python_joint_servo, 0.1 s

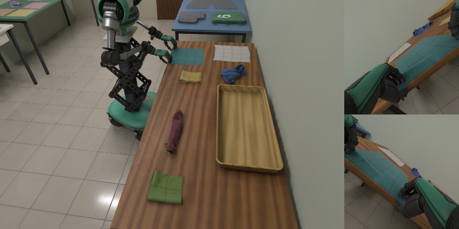R joints -2 38 -60 122 -45 -61 77, 335 -55 787, 40 4 -92, 91 10 40, 18, tips 16 32 123, 21 64 125, 4 66 125, -12 63 122, -28 65 109. L joints -32 38 -21 128 -37 -35 63, 340 172 787, 39 -4 -92, -91 10 -39, 18, tips 16 -32 124, 21 -64 125, 4 -66 126, -12 -64 122, -28 -65 109. Torso joints 300. Base. Camera 627 -1676 1680, -13 74 -66, 99 14 -3
right.servo_j([-0.028, 0.661, -1.043, 2.134, -0.789, -1.067, 1.345])
right.gripper.move(0.018)
right.move_thumb(0.016, 0.032, 0.123)
right.move_index(0.021, 0.064, 0.125)
right.move_middle(0.004, 0.066, 0.125)
right.move_ring(-0.012, 0.063, 0.122)
right.move_little(-0.028, 0.065, 0.109)
left.servo_j([-0.552, 0.667, -0.370, 2.228, -0.647, -0.617, 1.106])
left.gripper.move(0.018)
left.move_thumb(0.016, -0.032, 0.124)
left.move_index(0.021, -0.064, 0.125)
left.move_middle(0.004, -0.066, 0.126)
left.move_ring(-0.012, -0.064, 0.122)
left.move_little(-0.028, -0.065, 0.109)
torso.move(0.300)
base.move(0.000, 0.000, 0.000)

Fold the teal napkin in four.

right.servo_j([-0.045, 0.691, -1.036, 2.146, -0.809, -1.053, 1.372])
right.gripper.move(0.015)
right.move_thumb(0.015, 0.033, 0.125)
right.move_index(0.021, 0.061, 0.125)
right.move_middle(0.004, 0.062, 0.125)
right.move_little(-0.028, 0.064, 0.109)
left.servo_j([-0.554, 0.633, -0.386, 2.222, -0.687, -0.611, 1.107])
left.gripper.move(0.017)
left.move_thumb(0.015, -0.035, 0.123)
left.move_middle(0.004, -0.065, 0.125)
left.move_ring(-0.012, -0.060, 0.122)
left.move_little(-0.028, -0.062, 0.109)
